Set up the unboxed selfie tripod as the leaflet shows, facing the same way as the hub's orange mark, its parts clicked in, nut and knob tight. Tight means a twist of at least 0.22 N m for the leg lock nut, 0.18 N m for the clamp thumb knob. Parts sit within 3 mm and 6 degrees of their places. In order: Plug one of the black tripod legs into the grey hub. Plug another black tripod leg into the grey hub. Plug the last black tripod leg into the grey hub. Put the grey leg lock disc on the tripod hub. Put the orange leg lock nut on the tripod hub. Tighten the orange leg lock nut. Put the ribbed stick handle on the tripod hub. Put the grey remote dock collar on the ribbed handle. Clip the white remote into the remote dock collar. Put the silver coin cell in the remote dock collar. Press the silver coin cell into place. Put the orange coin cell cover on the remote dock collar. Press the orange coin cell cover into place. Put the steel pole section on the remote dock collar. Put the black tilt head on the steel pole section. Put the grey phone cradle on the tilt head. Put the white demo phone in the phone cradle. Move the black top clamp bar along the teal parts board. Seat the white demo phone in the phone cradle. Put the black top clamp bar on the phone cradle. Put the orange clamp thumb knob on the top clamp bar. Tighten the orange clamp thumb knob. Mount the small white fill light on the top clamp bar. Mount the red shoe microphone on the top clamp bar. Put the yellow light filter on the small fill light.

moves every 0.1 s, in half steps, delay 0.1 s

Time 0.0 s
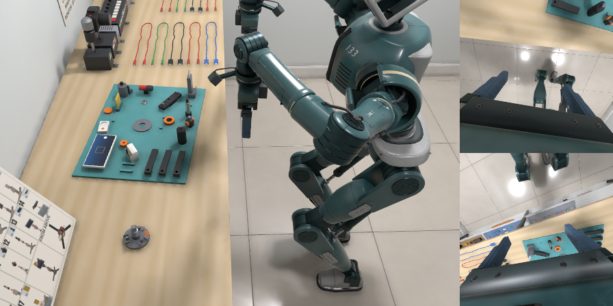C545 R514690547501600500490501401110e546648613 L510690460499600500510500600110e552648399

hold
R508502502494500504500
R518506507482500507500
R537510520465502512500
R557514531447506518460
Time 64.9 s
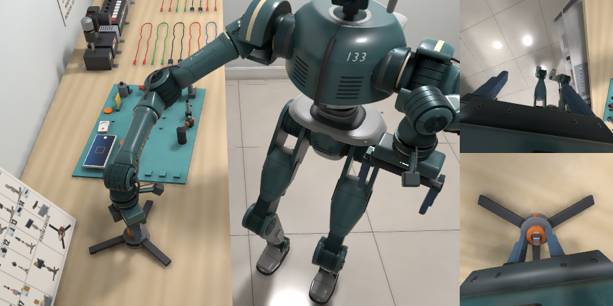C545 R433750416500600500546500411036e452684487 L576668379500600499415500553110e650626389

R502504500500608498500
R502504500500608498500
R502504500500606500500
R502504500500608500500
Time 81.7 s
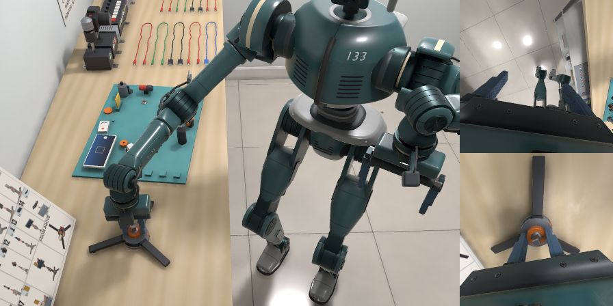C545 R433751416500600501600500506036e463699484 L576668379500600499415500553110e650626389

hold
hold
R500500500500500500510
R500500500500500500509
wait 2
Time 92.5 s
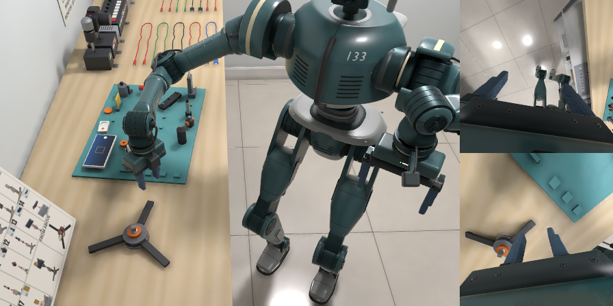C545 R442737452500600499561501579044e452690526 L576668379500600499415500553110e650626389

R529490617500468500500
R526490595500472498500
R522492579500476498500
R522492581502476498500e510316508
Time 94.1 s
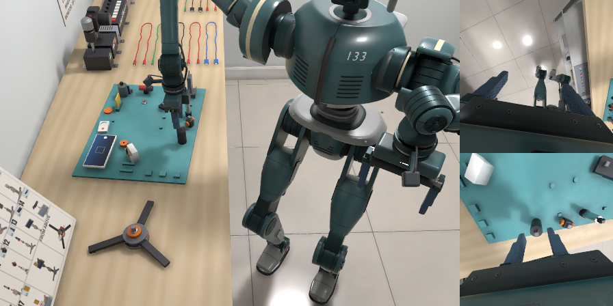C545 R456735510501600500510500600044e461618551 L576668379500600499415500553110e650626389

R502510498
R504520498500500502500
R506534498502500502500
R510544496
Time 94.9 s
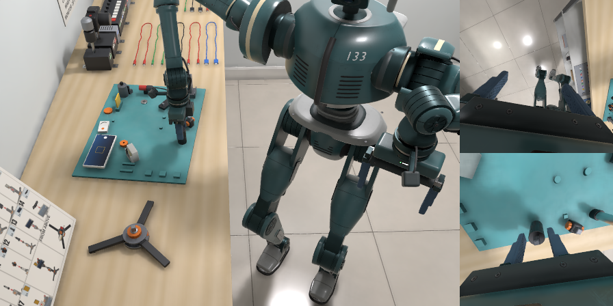C545 R458747509499600502510498600044e455632552 L576668379500600499415500553110e650626389

hold
hold
hold
R500500500500500500460
R500500500500500500460
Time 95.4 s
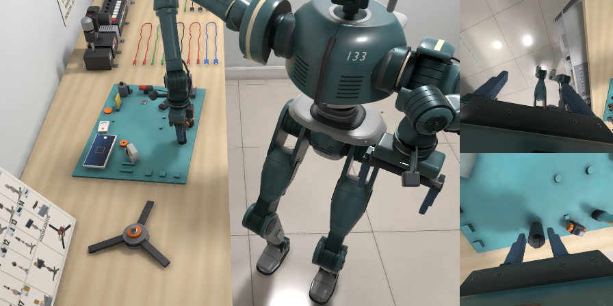C545 R458748509499600502510499600044e454633552 L576668379500600499415500553110e650626389

R500500500500500500460
hold
hold
hold
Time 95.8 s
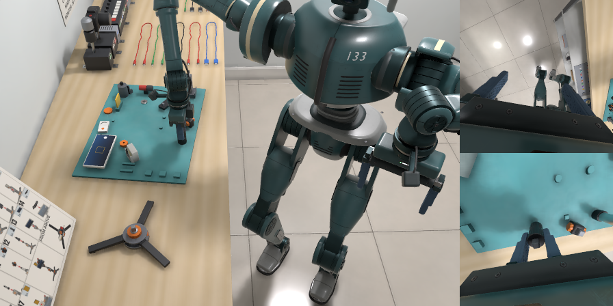C545 R458748509499600502510499600029e454633552 L576668379500600499415500553110e650626389

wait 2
R500488500
R500476498
R495464484500498500500
R490458463500494500500
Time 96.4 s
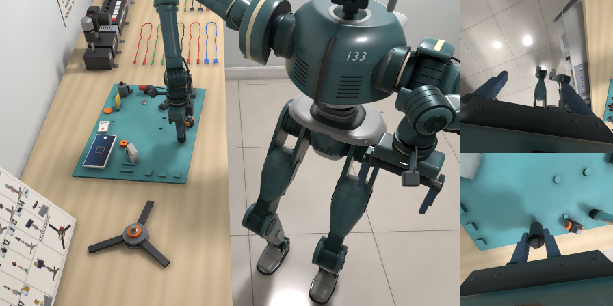C545 R458745509499600502510499600029e455630552 L576668379500600499415500553110e650626389

R481460429500490500500
R472468401500486500500
R469478390500486500500
R469484392498486500500
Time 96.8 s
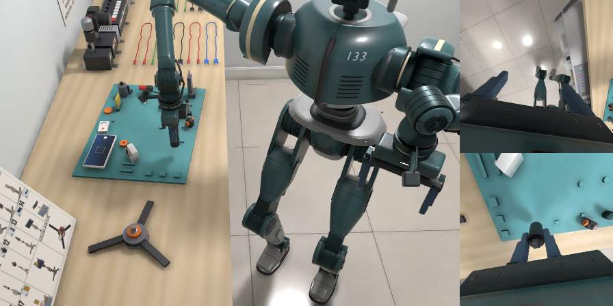C545 R454737492499600502501498600028e454635552 L576668379500600499415500553110e650626389

R469486392498486500500
R469484388500486500500e493686442
R467484382500484502500
R466482370500482502500
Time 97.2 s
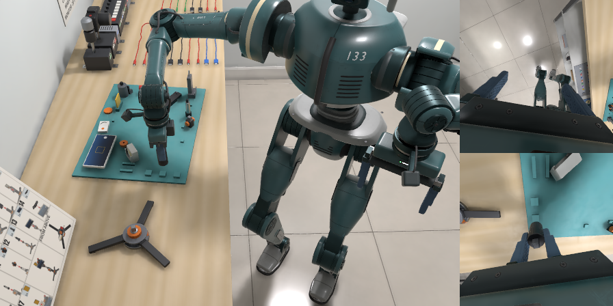C545 R447734469501600501491499600028e450670546 L576668379500600499415501553110e650626389

R466482366500482500500
R464480362500482502500
R464482364500482502500
R466486368498482502500
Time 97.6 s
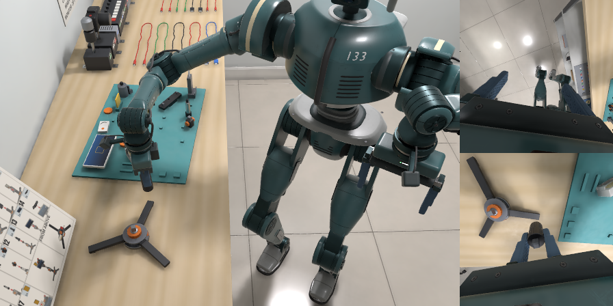C545 R440730440501600501478499597028e450689516 L576668379500600499415501553110e650626389

R467492380498482502500
R472506409498486504500
R481518441498492504500
R489522473
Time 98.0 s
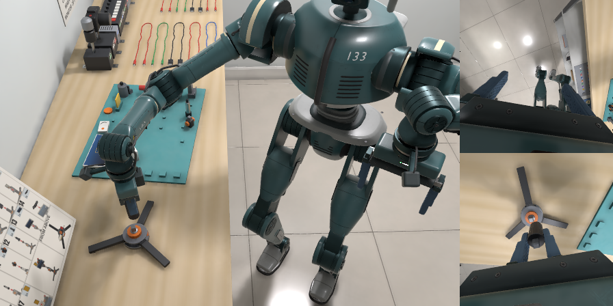C545 R434729417501600501466500594028e453686488 L576668379500600499415501553110e650626389

R492520492
R496514500
hold
hold
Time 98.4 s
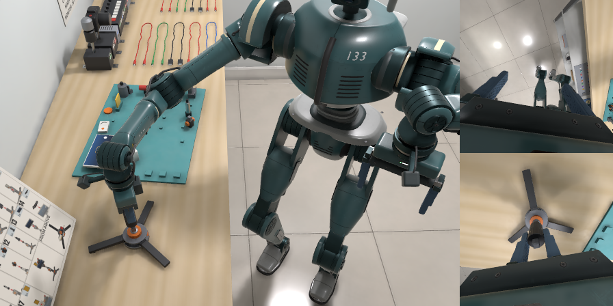C545 R433732416500600500466500594028e454687487 L576668379500600499415500553110e650626389

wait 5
R498504500502502500500
R496508500504506498500
R498510498504506498500
R500510500
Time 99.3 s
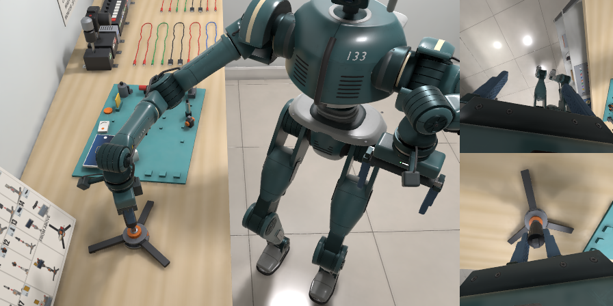C545 R433734416501600502469499595028e455687485 L576668379500600499415500553110e650626389

R502510500
R504510502
R502510500
R500510500
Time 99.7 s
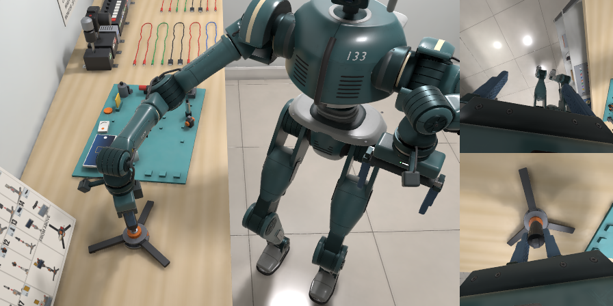C545 R433735416501600502469498595028e455687486 L576668379500600499415500553110e650626389

R498512500
R498514502
R498512502
R498512502
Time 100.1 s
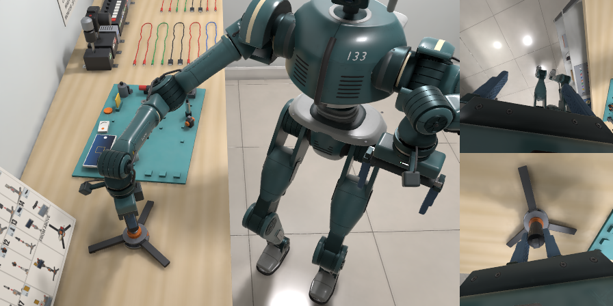C545 R433738415502600502469499595028e455688485 L576668379500600499415500553110e650626389

R498516502
R498516502
R498518502
R498520502
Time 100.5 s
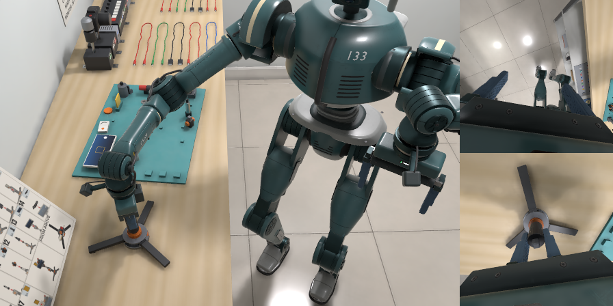C545 R433739415501600502469499595028e456689486 L576668379500600499415500553110e650626389

R498520502
hold
hold
R498502500
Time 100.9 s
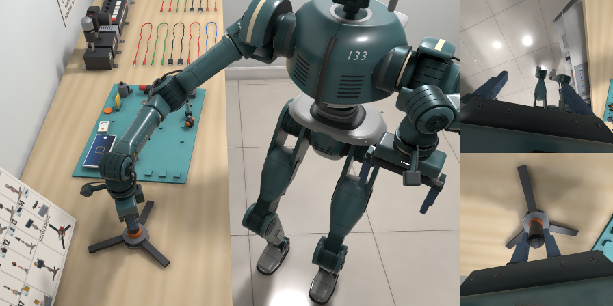C545 R433740415501600502469499595028e456689485 L576668379500600499415500553110e650626389

hold
hold
hold
hold
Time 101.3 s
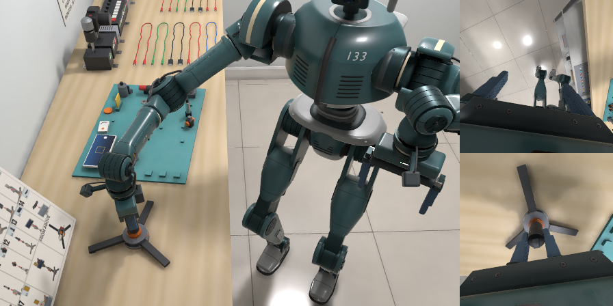C545 R433740415501600502469498595028e456689485 L576668379500600499415500553110e650626389

hold
R498506500
R498508500
R498512502
R498516502
R498520502
R498524502
R498526502
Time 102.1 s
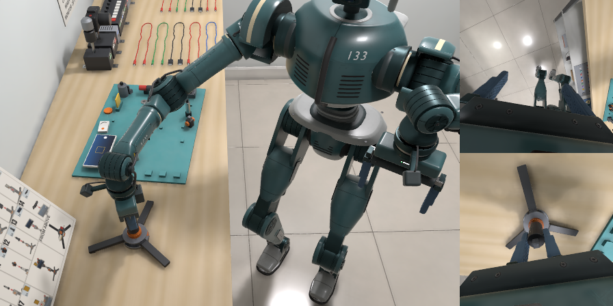C545 R433740415501600502469499595028e456689485 L576668379500600499415500553110e650626389

hold
hold
R498504498500500500500
hold
hold
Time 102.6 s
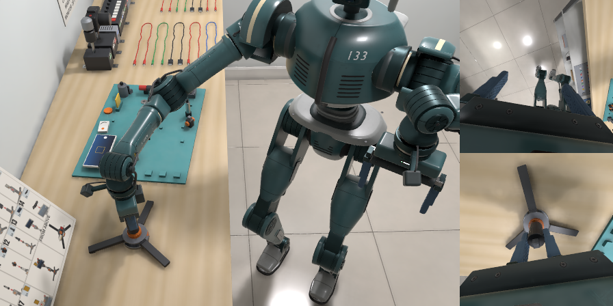C545 R433740415501600502469499595028e456689486 L576668379500600499415500553110e650626389

hold
R500500500
hold
hold
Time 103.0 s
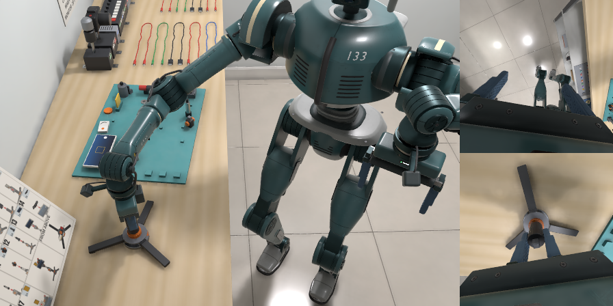C545 R433740415501600501469499595028e455689486 L576668379500600499415500553110e650626389

hold
hold
R500502500500500500514
hold
R500502500
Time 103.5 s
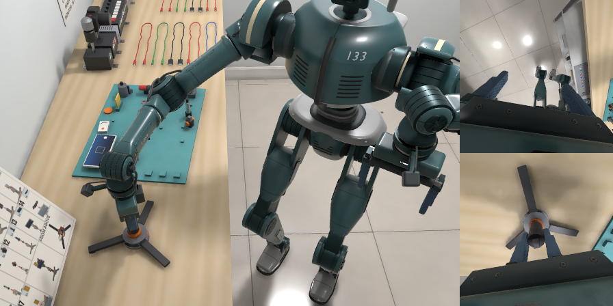C545 R433740415500600501469499595035e455689486 L576668379500600499415500553110e650626389

hold
R500500500502500498500
R498502500
R498488500
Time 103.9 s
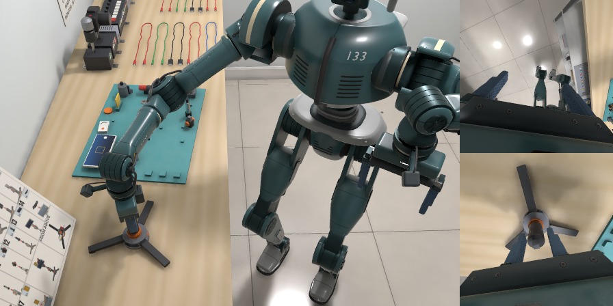C545 R433740416501600502469498595042e456689486 L576668379500600499415500553110e650626389

R500464500
R498448510500498500508
R493450530502496500500
R485464561504492498500
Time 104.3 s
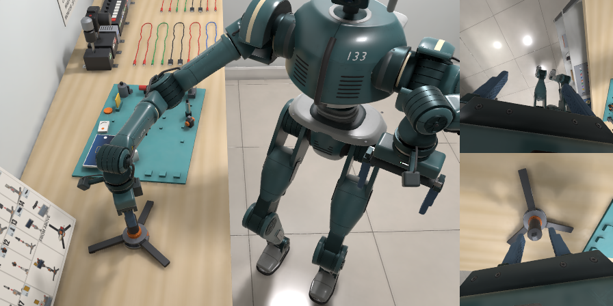C545 R433732417501600502468498595050e454687486 L576668379500600499415500553110e650626389

R480484595504488496500
R475498619504484496500
R472506633504482496500
R472508637506480494500
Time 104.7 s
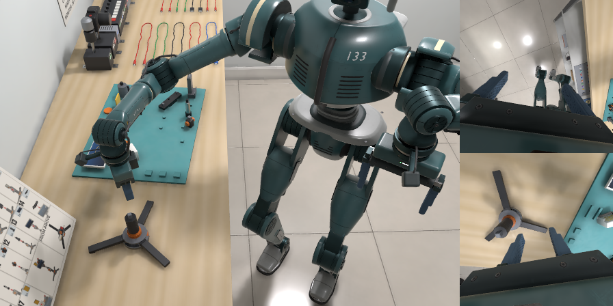C545 R428729438502600505459496591050e449685503 L576668379500600499415500553110e650626389

R470508639506480494500
R470508637504480494500
R472506637504482494500
R472506635506482494500
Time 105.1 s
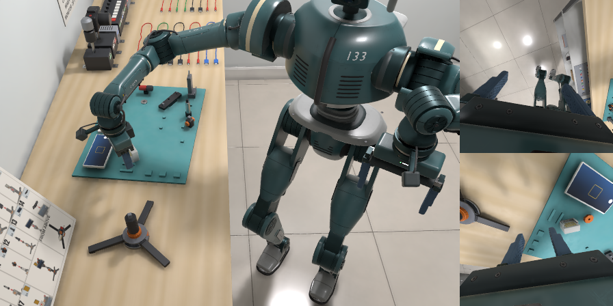C545 R422731467505599509446495584050e447678529 L576668379500600499415500553110e650626389

R472506637506482496500
R472506637504482494500
R470506635504482494500
R470506637504482494500
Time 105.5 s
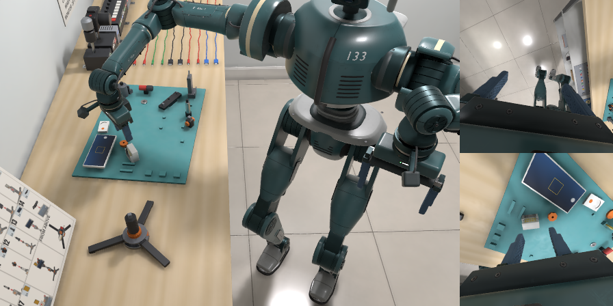C545 R415732500507599514434494575050e451654551 L576668379500600499415500553110e650626389

R472506635504480494500
R470506637504480494500
R470506637504482494500
R472506637504482494500
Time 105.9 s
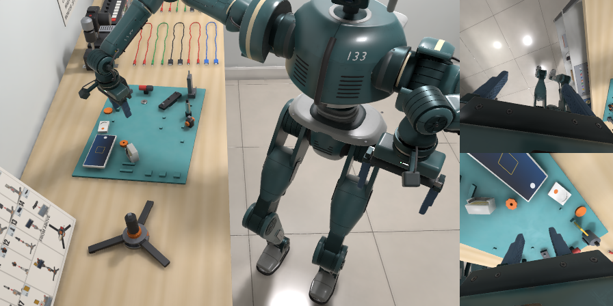C545 R408733529510598518424496565050e455639555 L576668379500600499415500553110e650626389

R472506635504480494500
R472508637504480494500
R472508635504482492500
R474510621504484494500
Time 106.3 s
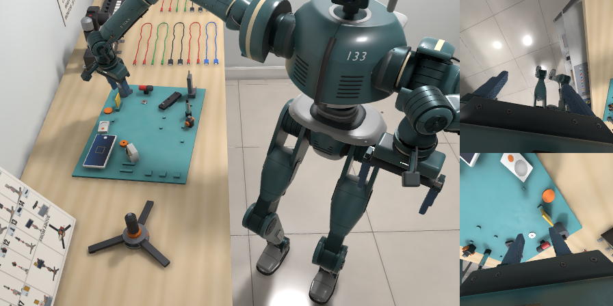C545 R403735555511597521417498555050e456637556 L576668379500600499415500553110e650626389

R480516597504486494500
R487520565504490496500
R494518536502494498500
R497512514
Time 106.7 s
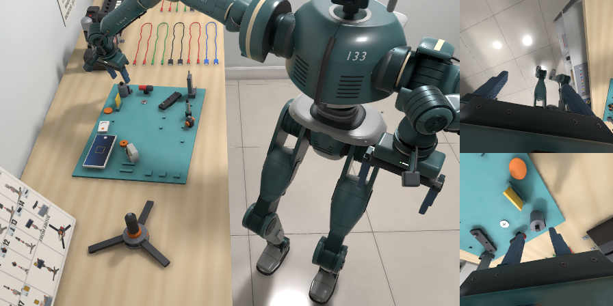C545 R399738573513596524412500548050e454644556 L576668379500600499415500553110e650626389

R500506504
hold
hold
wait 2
R500510498500498500500
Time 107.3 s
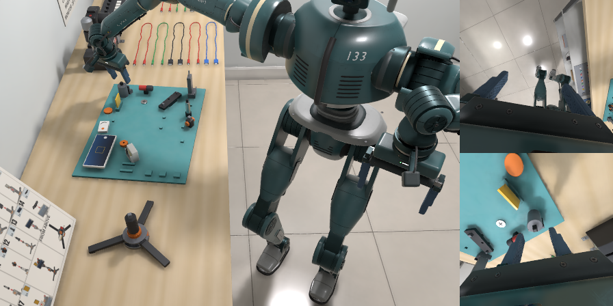C545 R399739574513596524412500547050e454645556 L576668379500600499415500553110e650626389

R500518498
R500530498498496500500
R498538498498496500500
R500538496500496500500
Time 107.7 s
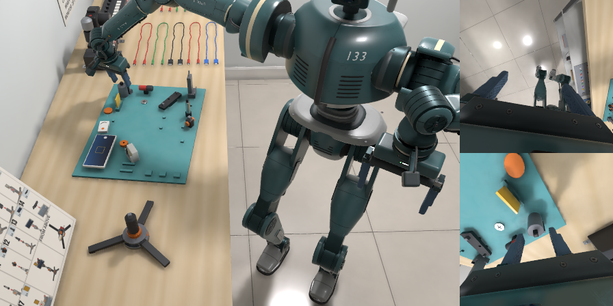C545 R399744573512596523411500545050e453647555 L576668379500600499415500553110e650626389

R500530498
R500520500
R500514500
hold
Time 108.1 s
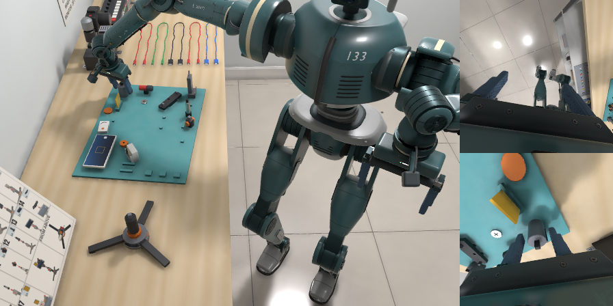C545 R399750573512596524410500544050e452652554 L576668379500600499415500553110e650626389

hold
R500500500498500500460
R500500500498500500460
R500500500500500500460
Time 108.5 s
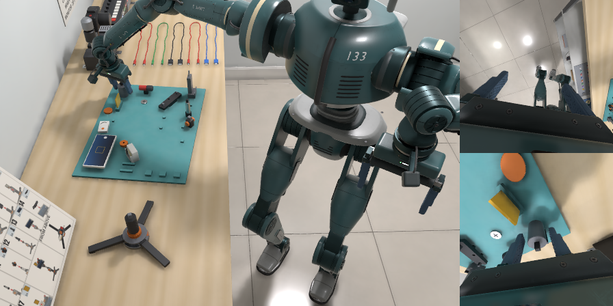C545 R399750573512597523410501544045e452653554 L576668379500600499415500553110e650626389

R500500500500500500460
hold
R500500500
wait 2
R500500500500500500510
R500500500500500500507
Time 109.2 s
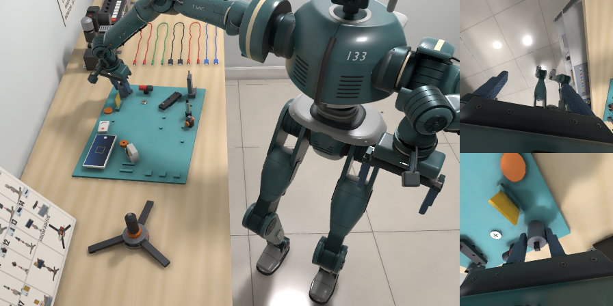C545 R399750573512597523410501544038e452653554 L576668379500600499415500553110e650626389

hold
hold
R498500498
R496500494
R498500494500500500460
